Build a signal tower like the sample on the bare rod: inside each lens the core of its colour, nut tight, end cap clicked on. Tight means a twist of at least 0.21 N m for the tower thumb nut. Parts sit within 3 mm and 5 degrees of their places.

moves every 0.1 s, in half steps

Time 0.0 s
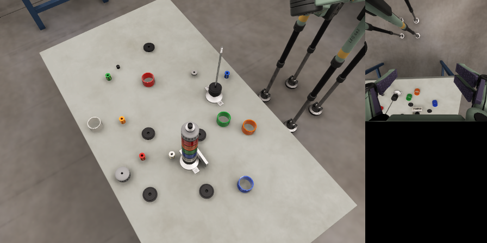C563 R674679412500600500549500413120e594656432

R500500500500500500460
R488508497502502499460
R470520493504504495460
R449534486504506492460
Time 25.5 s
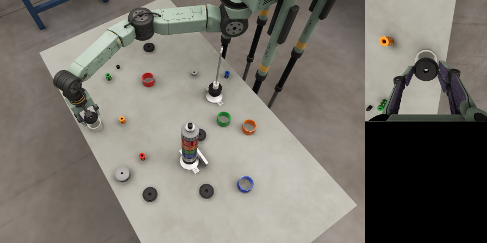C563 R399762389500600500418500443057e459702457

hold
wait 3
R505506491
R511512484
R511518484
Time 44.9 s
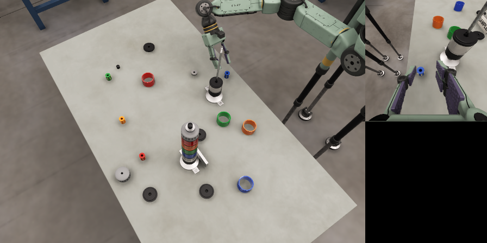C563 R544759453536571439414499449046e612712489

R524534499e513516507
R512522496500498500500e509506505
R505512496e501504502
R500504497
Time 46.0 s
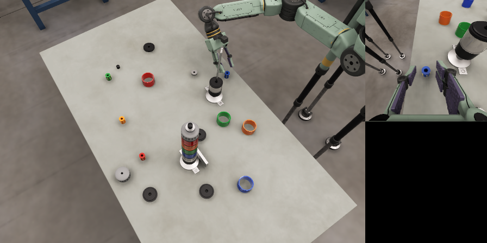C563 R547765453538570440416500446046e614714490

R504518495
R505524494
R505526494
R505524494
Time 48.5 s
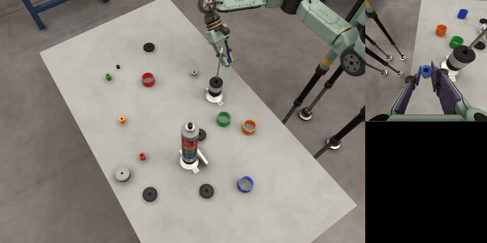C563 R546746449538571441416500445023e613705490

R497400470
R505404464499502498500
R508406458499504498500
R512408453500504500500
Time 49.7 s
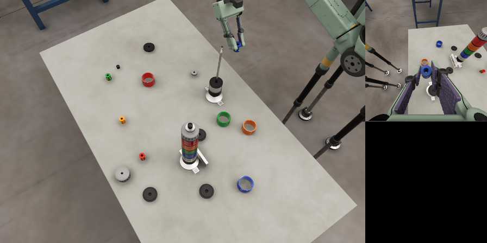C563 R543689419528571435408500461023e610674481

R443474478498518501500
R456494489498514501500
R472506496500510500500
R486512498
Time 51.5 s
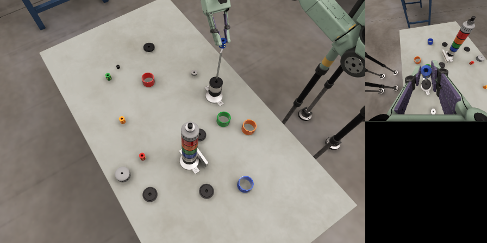C563 R532689423522571433405500469023e604675476

R500514500
R500524500
R500538500e507512512
R500558500e512522519
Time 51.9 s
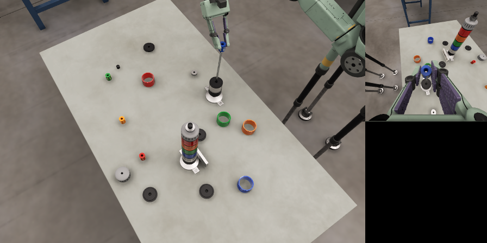C563 R532695423522571433405500469023e605677477

R500574500e509532521
R500580500e509536521
R500582500
R500582500
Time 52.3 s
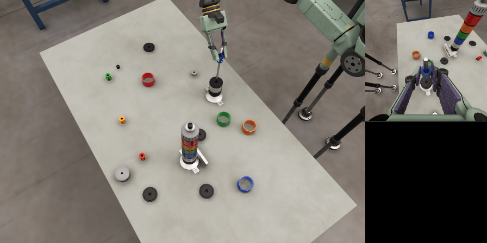C563 R532711423522571433405500469023e606684482

R498582501
R500582503
R501582502e507538512
R500580500e507532509
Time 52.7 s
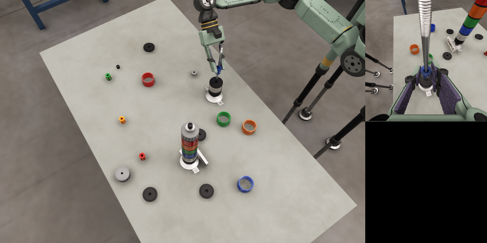C563 R532730424522571433405500469023e607694484

R500576500
R500558500
R500540500
R500522500
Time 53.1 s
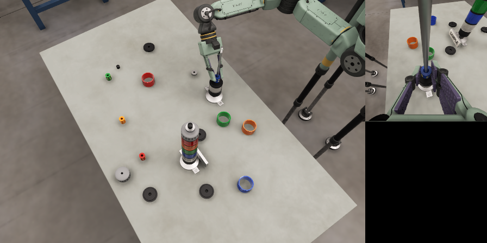C563 R532743423522571433405501469023e607700485

R500512500
hold
hold
R500502500500500500519
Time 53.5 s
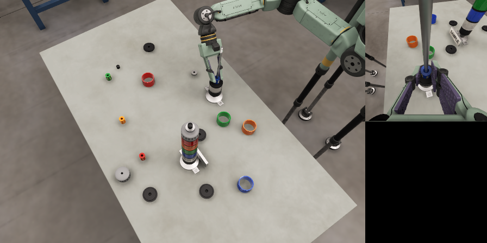C563 R532744423522571433405500469023e607701485

hold
hold
hold
hold
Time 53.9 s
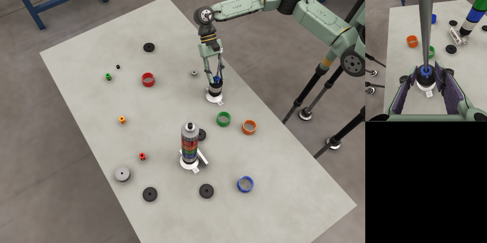C563 R532745423522571433405500469042e607701485

hold
R498496501500500500536
R489482516501500502500
R478468530504500502500
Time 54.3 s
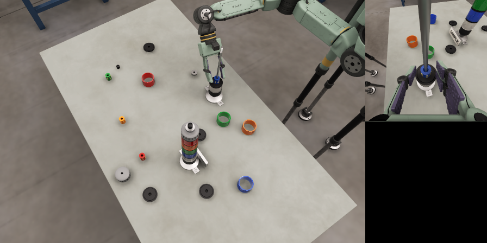C563 R531743425522571433405500469049e607700485

R453456537511500504500
R426452529518498507500
R412458504526498508500
R413474476533498510500
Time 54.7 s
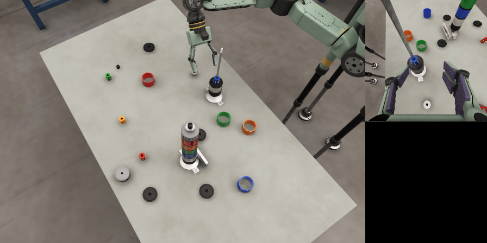C563 R518734430519579442405500469078e596692474

R441488440531500511500
R477498412527502509500e483456458
R506504397523502510500
R523508396519504508500
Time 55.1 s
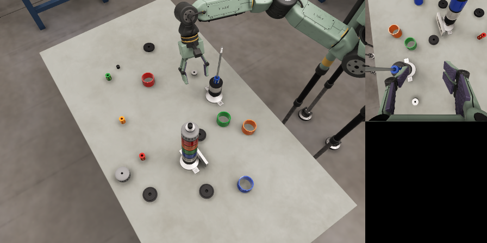C563 R511732413514591460405500469078e589683462

R533510402515504506500
R540512401511504504500
R542512404510504503500
R547514403510504503500
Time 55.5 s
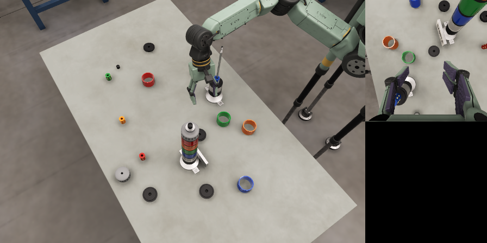C563 R518735392509595469404500472078e589678459

R545514405508504504500e490492477
R545514405508504504500e482502471
R543516401508504501500
R538518402508502501500e472508448
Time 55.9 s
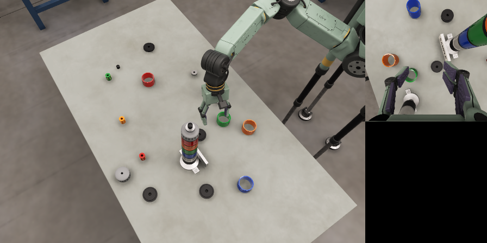C563 R528738371506597475403500475078e585676452

R534520400510502503500e469514440
R528524402510504503500e472506431
R520528399510502503500e473500412
R511530400511502504500
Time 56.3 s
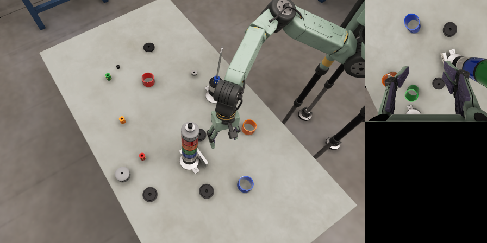C563 R534743349505598483403500477078e579678436

R499536400511502504500
R483542407511500504500
R468550413511500504500
R454554421511498504500
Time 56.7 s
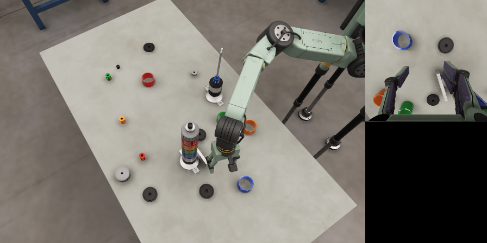C563 R531752328502600492403501477078e574683411

R447558428510498503500
R447560435508498504500
R459554451506500505500
R471544469504500505500
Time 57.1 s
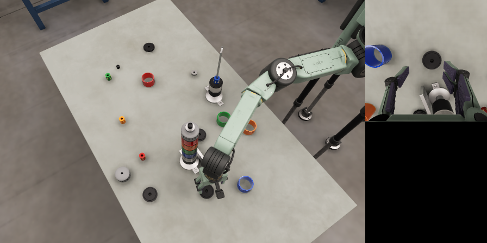C563 R520765314502600499403501476078e576696385

R481532482
R488524491501500502500
R495514496
hold
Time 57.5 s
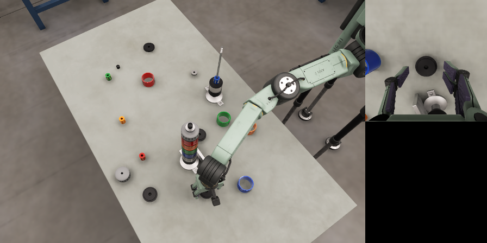C563 R518770312501600500403501476078e579701378

R498502501
hold
hold
hold
hold
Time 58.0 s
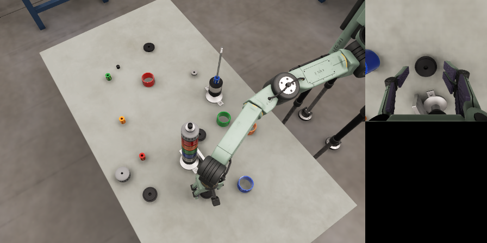C563 R518770312500600500403500476078e579701378

R501508502
R501516502
R501520502
R500518500
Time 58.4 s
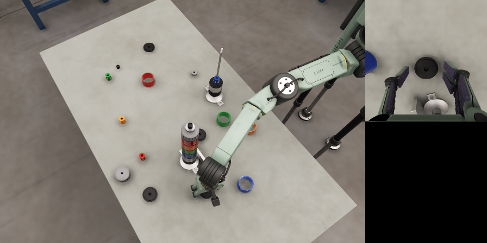C563 R518774312501600500403500476078e578702378

R500514500
R500508500
hold
hold
hold
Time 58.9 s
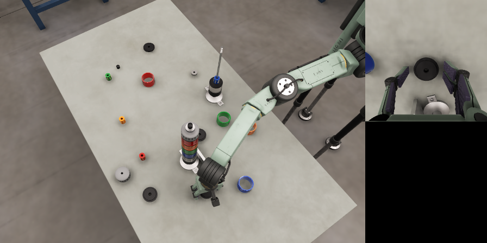C563 R518775312500600500403500476078e578704378

R500500500500498500476
hold
hold
hold
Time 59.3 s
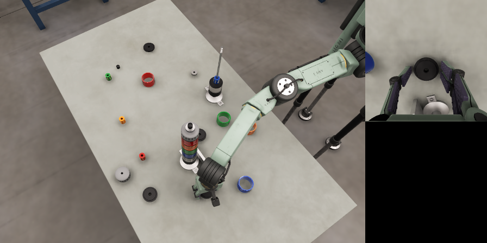C563 R518775312500600500403500475063e578704378

hold
hold
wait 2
R501488502500500500497
R504464502
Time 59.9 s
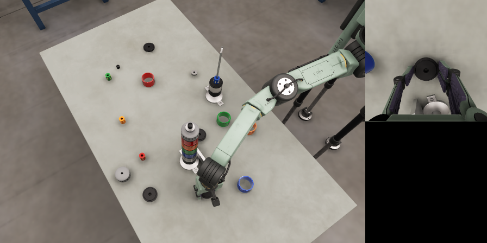C563 R518774312500600500403500475056e578703379

R522442506
R551434514
R576444523
R591460526500500500500
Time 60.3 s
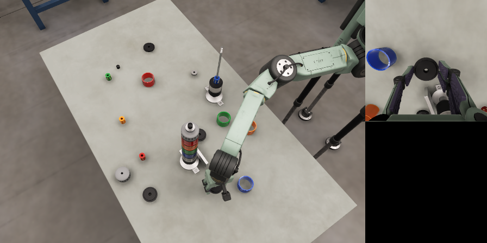C563 R528762315500600500403500475056e575691391

R602476525500498500500
R606484522
R593494516500498497500e504462538
R570504512500496497500
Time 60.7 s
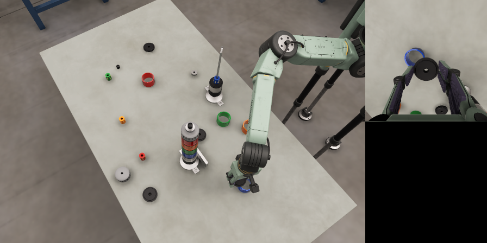C563 R549758319499600499403499474056e575681404

R542514505
R520518503
R507514499
R503508500
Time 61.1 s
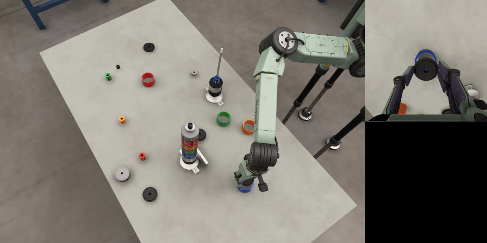C563 R555761320499600500404499473056e575680406

R500504500502500499500
hold
hold
hold
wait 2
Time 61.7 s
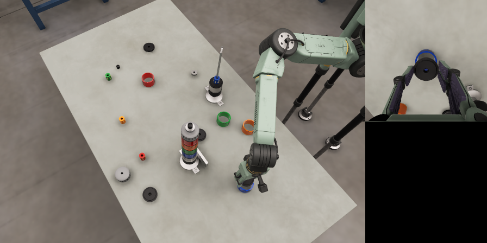C563 R555762320500600500404500473056e575681405

R502506493
R505512486
R505516486
R504516492
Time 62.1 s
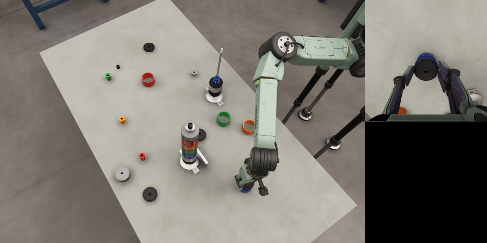C563 R556764317500600500404500473056e575682403

R502514496
R502512499
R500510500
R500506500
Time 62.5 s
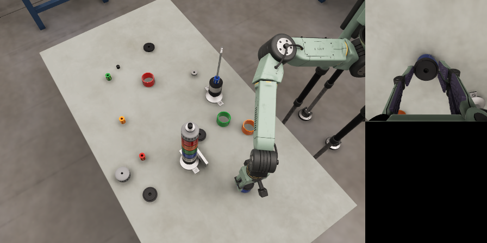C563 R556767317500600500404500473056e575683403

hold
R500502500
hold
R500500500
R500500500500500500524
hold
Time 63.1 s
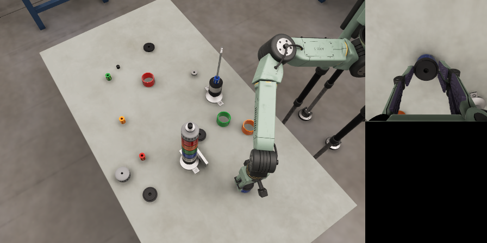C563 R556767317500600500404500473057e575684403

hold
hold
hold
hold
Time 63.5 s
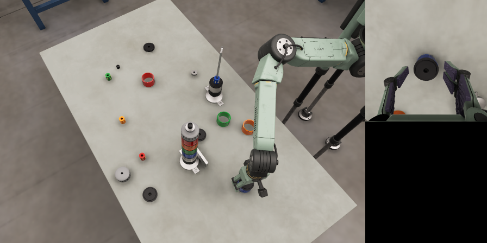C563 R556767317500600500404500473080e575684403

R500500500497500500500
R500502500492500499500
R500504500484500495500
R498508501475500491500
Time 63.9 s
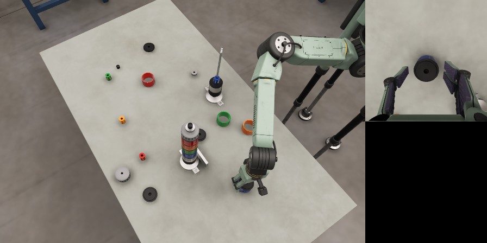C563 R556767317501600494404500473080e574685407

R500510503470498490500
R500508503467498490500
R500508500466500488500
R500508500466500488500
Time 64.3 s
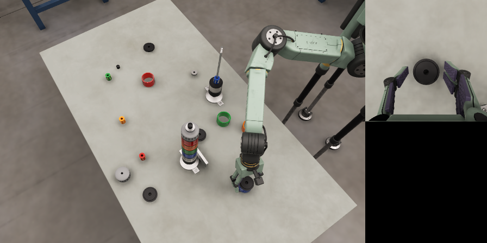C563 R556769317509595471404500472080e573692421

R498508501464500490500
R500508503465498491500
R500508503467498490500
R500508500466500488500
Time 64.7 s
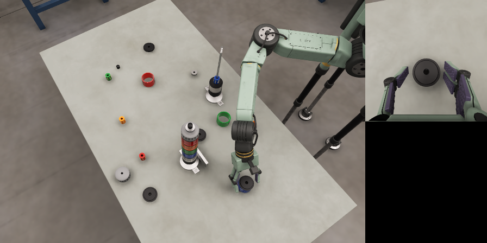C563 R556771318515584448404500471080e574705435

R500508500469500489500
R498504501474500492500
R498502501484500495500
R501502502492500496500
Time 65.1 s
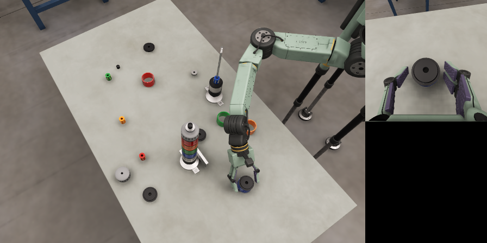C563 R555772318520572433404500471080e577718442

hold
R500500500
hold
R500500500500500500473
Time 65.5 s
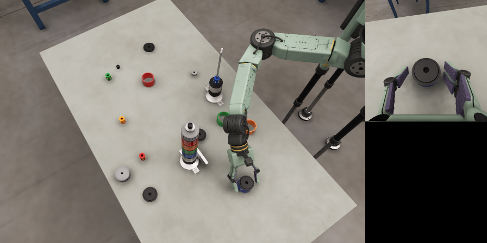C563 R556772318521571432404500471080e577719443

hold
hold
hold
hold
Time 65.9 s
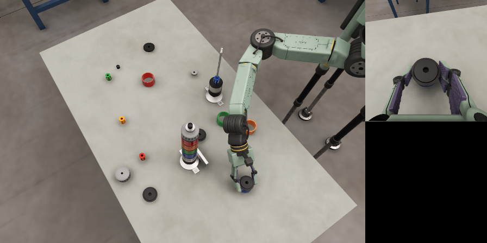C563 R556772318521571432404500471057e577719443

hold
R500496500
R500476503500500500494
R499450511
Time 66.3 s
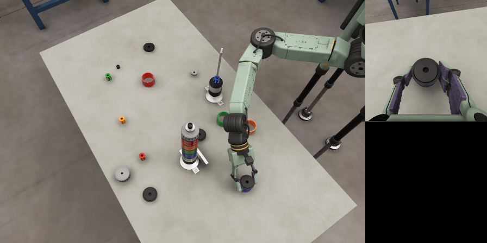C563 R555769318520571432404500471057e577718443

R498426530
R495410546500502500500
R494410558
R495416565500502500500
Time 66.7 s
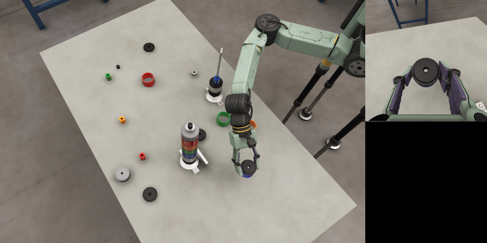C563 R555750329519571432404499473057e580709452

R492420572
R490420576502502499500
R490424576
R489428577499500498500
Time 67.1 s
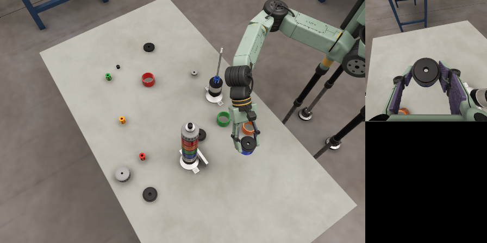C563 R553733345518571432403500475057e586701463

R484428581499500498500
R481430580
R481430580
R481432580500500500500
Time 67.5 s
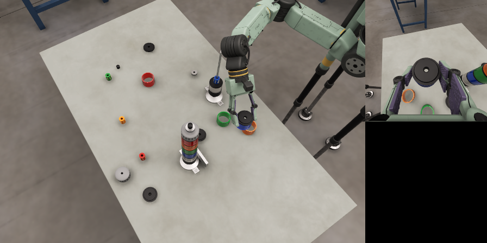C563 R549717363518571431403500475057e593697472

R480432582e528472526
R478432583
R476432584
R475434585
